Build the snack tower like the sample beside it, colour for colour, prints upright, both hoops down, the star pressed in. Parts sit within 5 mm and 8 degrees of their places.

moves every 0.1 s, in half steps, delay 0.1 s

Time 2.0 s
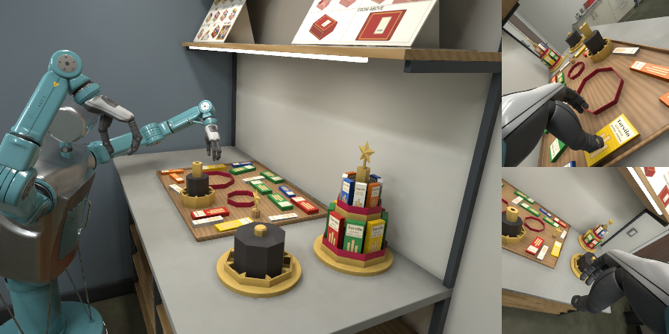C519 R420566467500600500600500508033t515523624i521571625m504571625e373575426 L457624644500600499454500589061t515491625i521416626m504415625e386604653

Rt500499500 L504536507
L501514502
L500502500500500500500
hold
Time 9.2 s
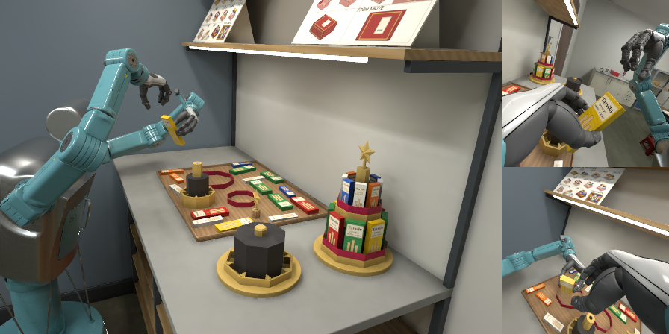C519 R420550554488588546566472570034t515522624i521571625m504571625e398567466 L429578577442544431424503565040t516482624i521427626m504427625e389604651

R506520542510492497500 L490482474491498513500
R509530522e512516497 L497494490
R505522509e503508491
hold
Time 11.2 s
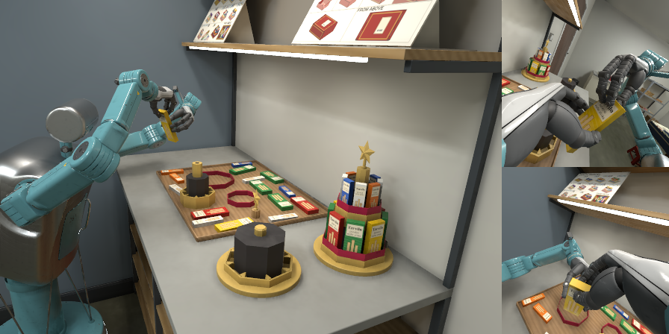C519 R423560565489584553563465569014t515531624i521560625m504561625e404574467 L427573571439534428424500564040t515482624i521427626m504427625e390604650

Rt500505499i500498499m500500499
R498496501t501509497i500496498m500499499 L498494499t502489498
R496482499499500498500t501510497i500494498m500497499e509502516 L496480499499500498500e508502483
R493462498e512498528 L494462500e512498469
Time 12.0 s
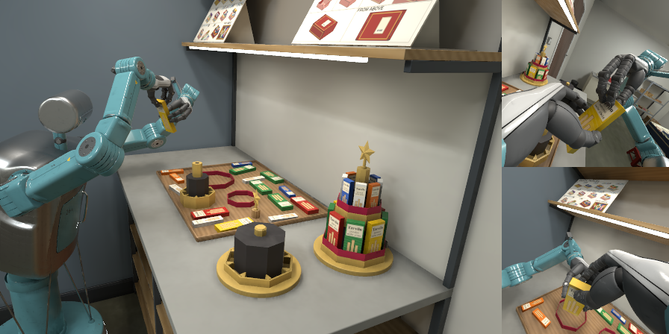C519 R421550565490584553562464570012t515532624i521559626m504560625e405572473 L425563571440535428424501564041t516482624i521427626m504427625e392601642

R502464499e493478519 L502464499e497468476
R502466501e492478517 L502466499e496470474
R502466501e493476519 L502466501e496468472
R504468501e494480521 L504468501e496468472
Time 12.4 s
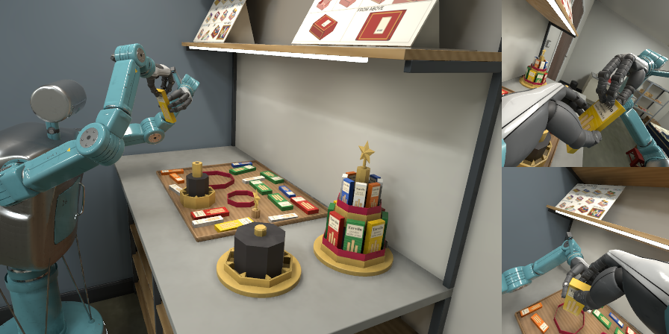C519 R422541565490584553562464570012t515532624i521558626m504560625e403566478 L426555571440535428424501564041t516482624i521427626m504427625e392594636

R506482500e497492520 L506482500501500502500e496478474
R508496500501500502500e503504516 L508496500e500496479
R504502501
hold
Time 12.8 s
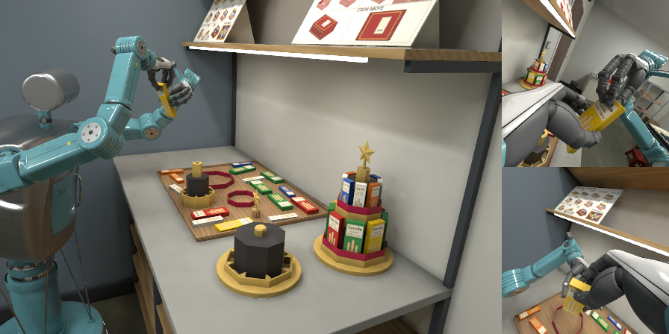C519 R423537565489584553562464570012t515532624i521558626m504560625e402564482 L427550571440535428424500564041t516482624i521427626m504427625e391589631

hold
hold
hold
B503496500
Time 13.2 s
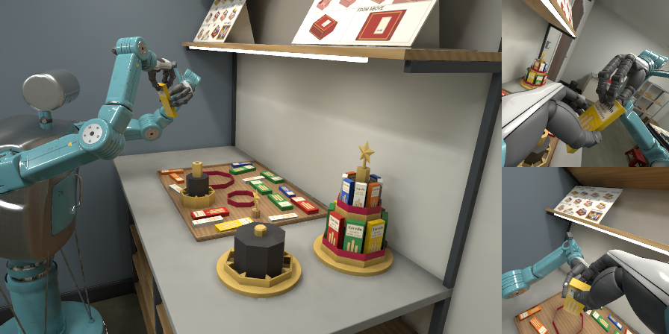C519 R423537565489584553563464569012t515532624i521558626m504560625e403565482 L427550571439535428424500564041t516482624i521427626m504427625e391590631

R500500500 B511487499
Lt500489499i499507498 B520476499
B528467498
B534460498
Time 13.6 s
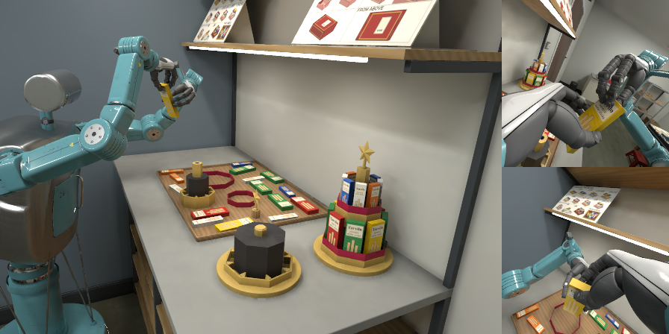C519 R427537561489584553563464569012t515532624i521558626m504560625e407565477 L431550566440535428424500564041t516482624i521427626m504427625e396590626

B537455497
B539453497
B538454498
B536458498
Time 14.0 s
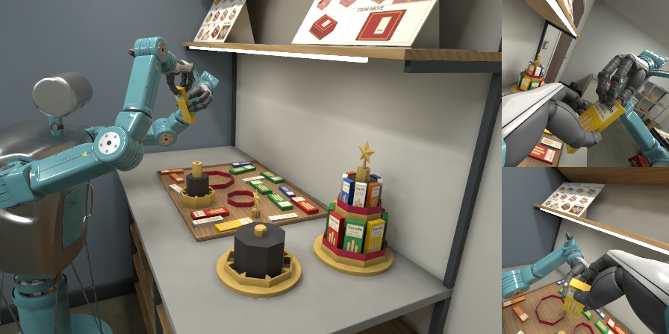C519 R445537542490584553563464569012t515532624i521558626m504560625e424565458 L449550547439535429424500565041t516483624i521427625m504427625e414590607

L499500502498500501500 B531464498
B524472498
B516481499
B507491500
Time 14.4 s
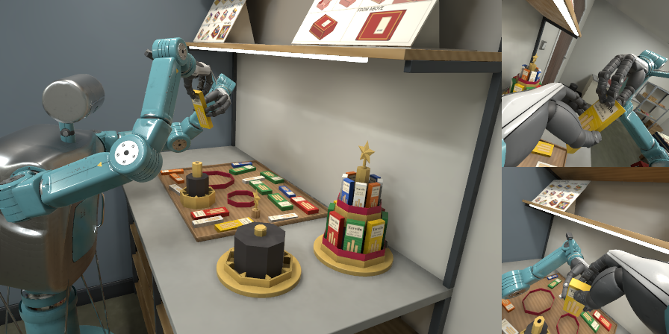C519 R461538525490584553564465568012t515532624i521558626m504560625e439565443 L465551530438534429425500566041t516483624i521427625m504427625e430590592

hold
B500500500
hold
B502498499
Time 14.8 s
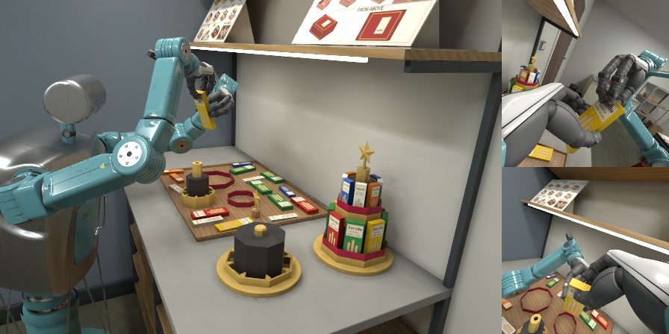C519 R462537524490584553564464569012t515532624i521558626m504560625e441565440 L466550529438534429425500566041t516483624i521427625m504427625e432590589

B503496499
B504495500
B505495500
B505494500
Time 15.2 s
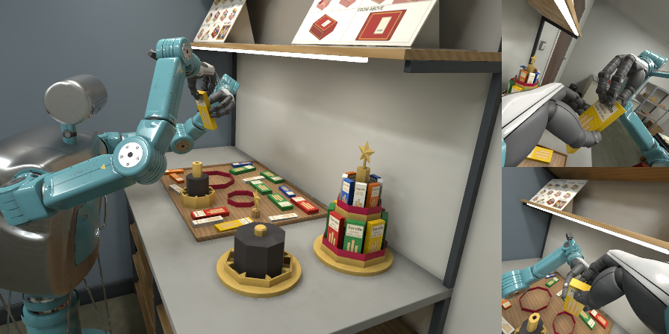C519 R464537522490584553564464568012t515532624i521558626m504560625e442565439 L468550527438534429425500566041t516483624i521427625m504427625e433590588

B505494500
B505494500
B506493499
B506492499
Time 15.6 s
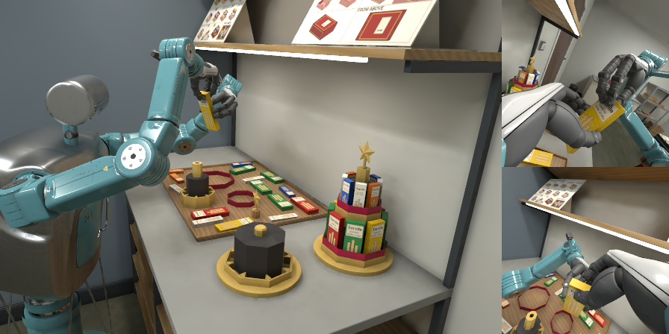C519 R466537520490584553564464568012t515532624i521558626m504560625e444565437 L470550525438534429425500566041t516483624i521427625m504427625e436590586

B506492500
B507492500
B507492500
B507492499
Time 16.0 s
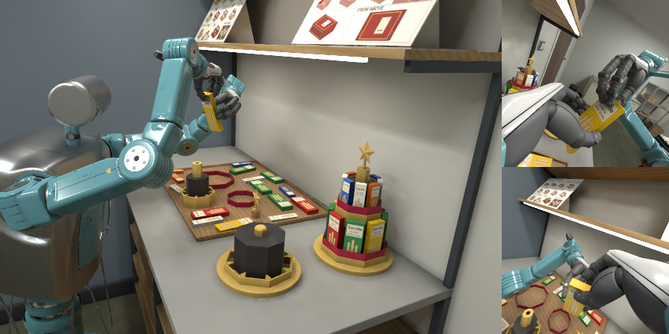C519 R469537516490584553564464568012t515532624i521558626m504560625e447565433 L473550521438534429425500566041t516483624i521427625m504427625e439590582

B507492499
B507492499
B506492500
B506493500
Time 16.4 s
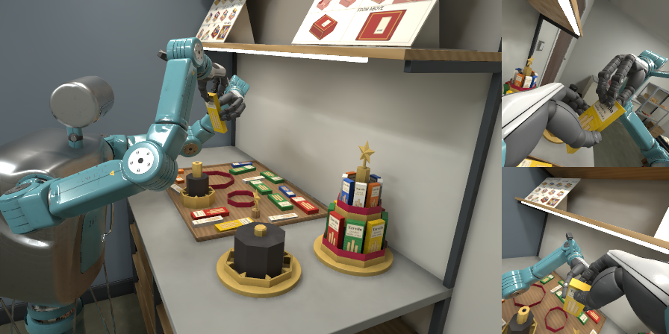C519 R473537513490584553564464568012t515532624i521558626m504560625e450565430 L477550518438534429425500566041t516483624i521427625m504427625e442590579

B506493500
B506493499
B506493499
B505494500
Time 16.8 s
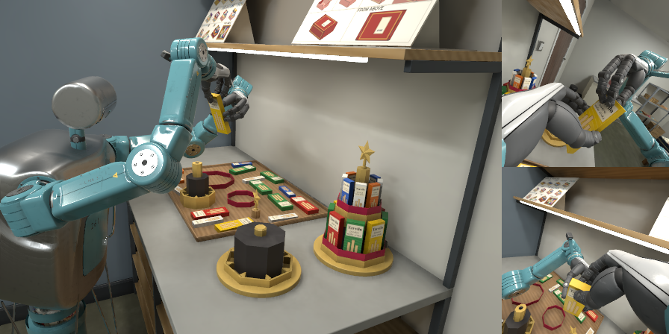C519 R475537510490584553564465568012t515532624i521558626m504560625e453565426 L479550515438534429425500566041t516483624i521427625m504427625e445590575

B505494500
B504495500
B504496500
B503497500
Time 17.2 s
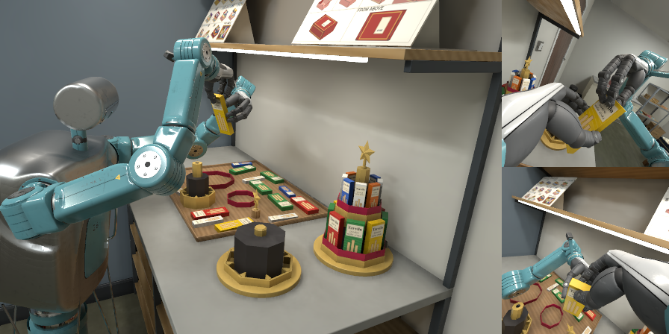C519 R478537507490584553564464568012t515532624i521558626m504560625e456565424 L482550512438534430425500566041t516483624i521427625m504427625e448590573

B502497500
hold
B501499500
hold
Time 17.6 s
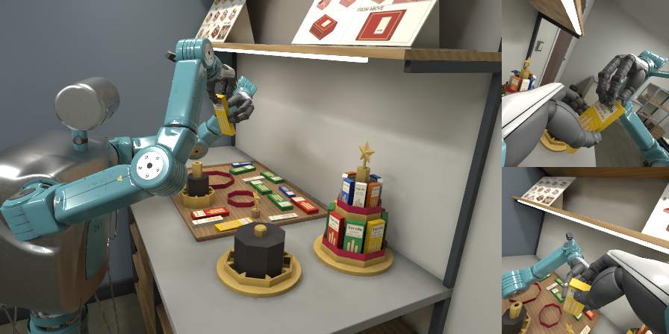C519 R479537506490584553564464568012t515532624i521558626m504560625e457565423 L483550511438534430425500566041t516483624i521427625m504427625e449590572

hold
B501499500
hold
B501498499
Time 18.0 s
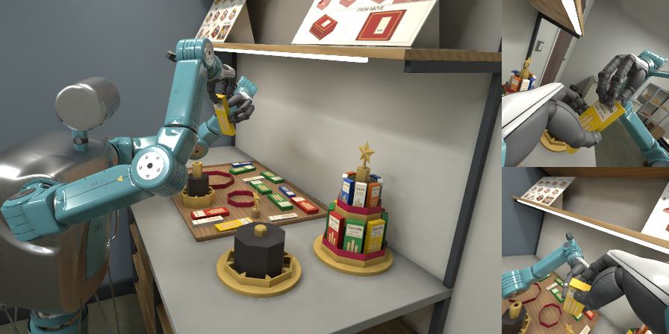C519 R479537506490584553564464568012t515532624i521558626m504560625e457565423 L483550511438534429425500566041t516483624i521427625m504427625e449590572

B502497499
B503497500
B503497500
B502497500
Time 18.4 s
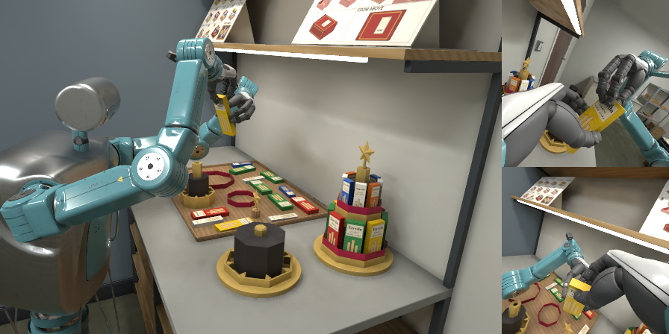C519 R480537504490584553564464568012t515532624i521558626m504560625e458565421 L484550509438534430425500566041t516483624i521427625m504427625e450590571

B503497500
B503496500
B503496500
B503496500
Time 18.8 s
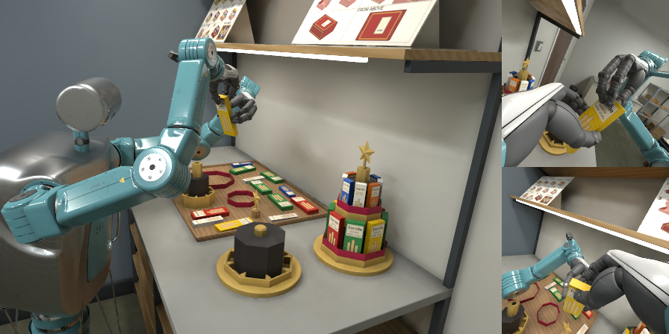C519 R481537503490584553564464568012t515532624i521558626m504560625e459565420 L485550508438534430425500566041t516483624i521427625m504427625e451590569

B504496500
B504496500
B503496499
B503496499
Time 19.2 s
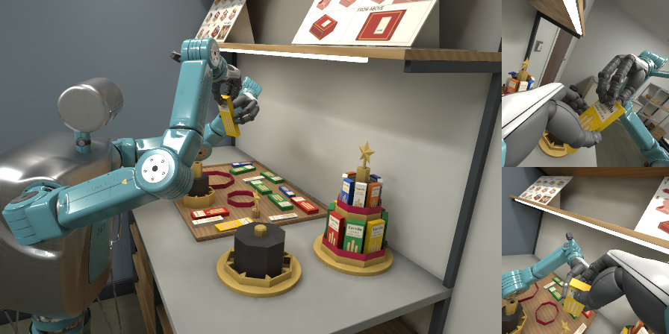C519 R483537501490584553564464568012t515532624i521558626m504560625e461565418 L487550506438534430425500566041t516483624i521427625m504427625e453590567

B503497500
B502497500
B502497500
hold
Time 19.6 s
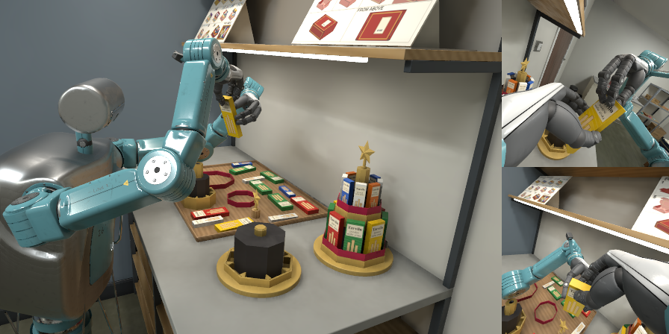C519 R484538500490584553564465568012t515532624i521558626m504560625e462565417 L488551505438534430425500566041t516483624i521427625m504427625e454590566

B502498500
hold
hold
hold
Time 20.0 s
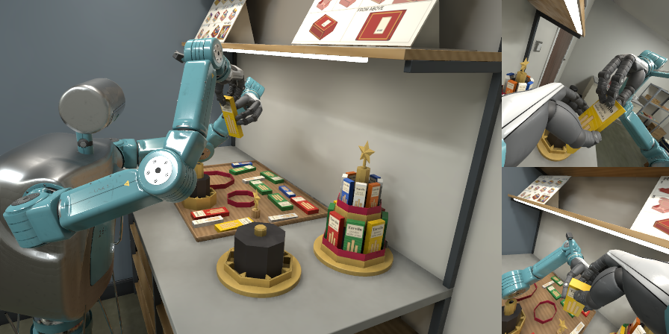C519 R485537499490584553564464568012t515532624i521558626m504560625e463565416 L489550504438534430425500566041t516483624i521427625m504427625e455590565

hold
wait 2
Lt500493499i500504499m500502499
R500498500 L500498500t500499500i500501500m500501500
R500496500 L500496500t500501500i500499500m500499500
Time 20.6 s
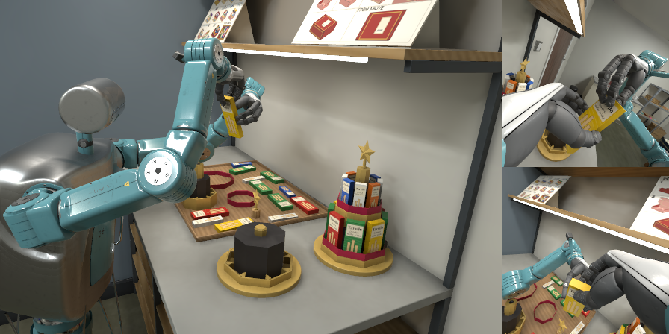C519 R485537499491584553564464568012t515532624i521558626m504560625e463565416 L489550504438534430425500566041t516483624i521427625m504427625e455590565

R499494498 L503496503t500501500i500499500m500498500
R500488485499506502500 L518496524502500499500t500502500i500498500m500498500
R504486472497514505500 L533500549508498500500t500502500i500497500m500497500
R515498458493524506500 L534516567518494499500t500507500i500492500m500492500
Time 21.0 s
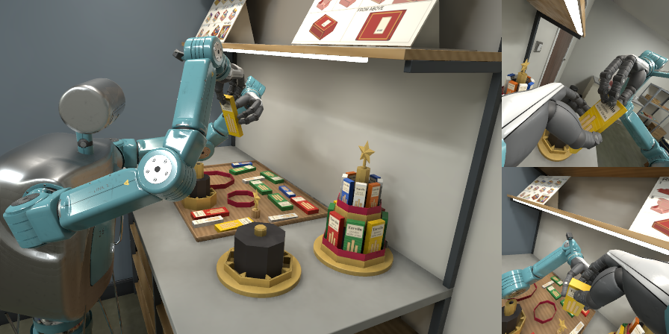C519 R485536498491584553566465567011t515532624i521558626m504559625e462564416 L491550506438534430425500566045t516485625i521425625m504425625e455588565

R526518453490532509500 L527536578527488500500i500491500m500491500
R531532449491536511500 L521550579531486499500
R533536451493538511500 L518556574533484499500
R533538449493538511500 L514556569535484498500
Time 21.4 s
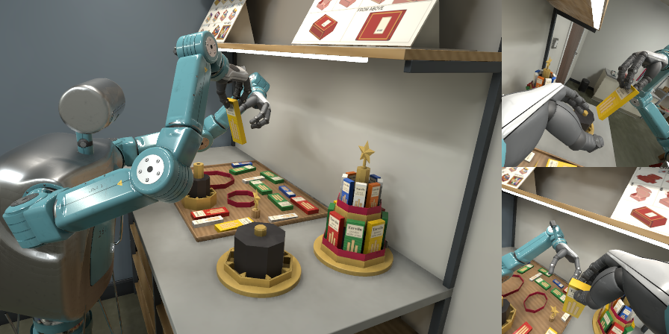C519 R490539488496587550580473553011t515532624i521558626m504559625e461563409 L497557521443546432421489560060t515491625i521417625m504416625e453581569

R533540451493538511500 L512558567534484496500e476498540
R533540451492538509500 L512558567532482497500e470502546
R533540451494538508500 L510560568530480497500e472510546
R533538451496538507500 L512558567530480495500e476514538
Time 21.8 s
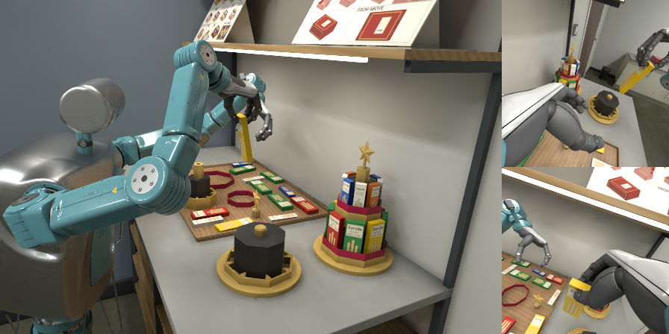C519 R497547478503589546594481530011t515532624i521558626m504559625e461565402 L500569536452563439414478546061t515491625i521416625m504415625e448581577

R533538451496538507500 L511560566530478495500e474518539
R533540451496540507500 L511558566529478493500
R533540451498540507500 L510558568527478494500
R533540449498540507500 L510560568527476494500
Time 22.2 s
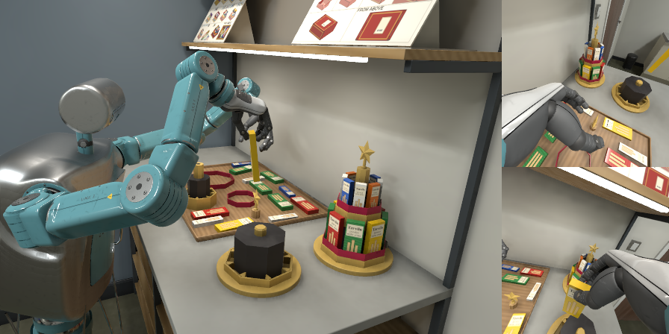C519 R504555467511590541599487503011t515532624i521558626m504559625e461568397 L503582550463576447407473526061t515491625i521416625m504415625e442584586

R533540451498538507500 L511560566527474492500
R533538451500538506500e494502479 L511560566524474491500
R533538451500538506500e488494472 L509560566522474491500
R533538451501540504500e492498479 L509560566522474491500
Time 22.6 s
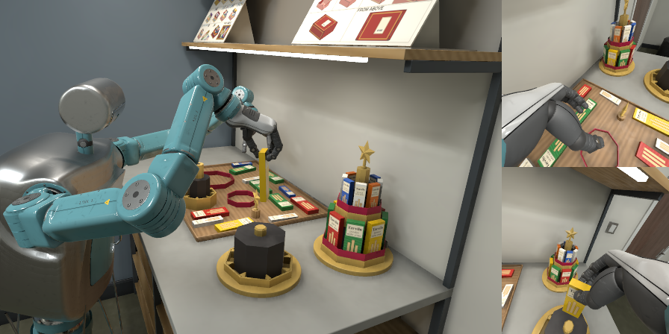C519 R512564456517591537596492475011t515532624i521558626m504559625e460570392 L506595565476587457403476504061t515491625i521416625m504415625e436590593

R533540451501540504500e498510486 L509560566522474489500
R534540452503540503500e496504487 L511562566522472489500
R533540451503540503500e494500485 L511562566519472488500
R530538452504538501500e497504488 L509560564519472486500
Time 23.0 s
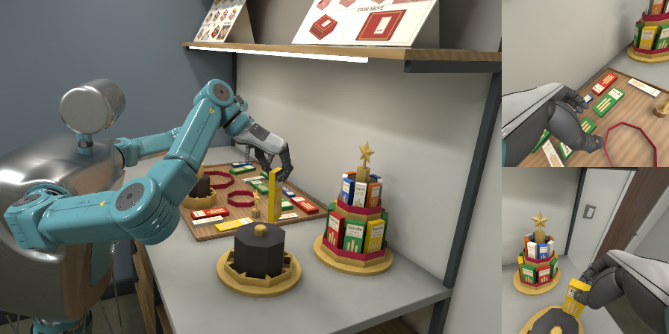C519 R519573446524592532585496448011t515532624i521558626m504559625e459571388 L509609579490594468403484481061t515491625i521416625m504415625e427596600

R527542457505538503500e500510494 L509562560517472487500
R525540464505534503500e501506498 L511560551514476490500
R515536475504528501500e499502496 L508556541512480490500
R501532496502518499500e499502498 L505550526507488494500
